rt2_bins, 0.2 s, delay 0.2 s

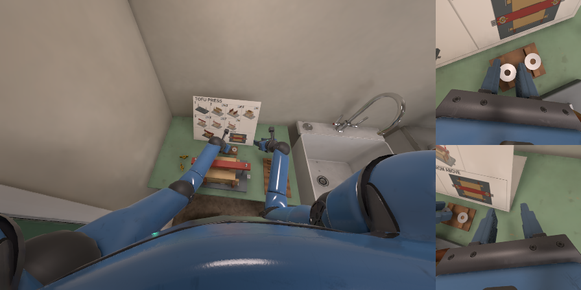R 562 -338 108, 70 12 -71, 16 -99 0, 44. L 591 -142 37, 36 -38 -85, -73 -69 0, 30. Base. Camera 99 -10 869, 53 -7 -85, -14 -99 0

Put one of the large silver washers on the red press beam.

0 128 128 128 128 128 128 137 116 146 152 128 128 127 255 128 128 128
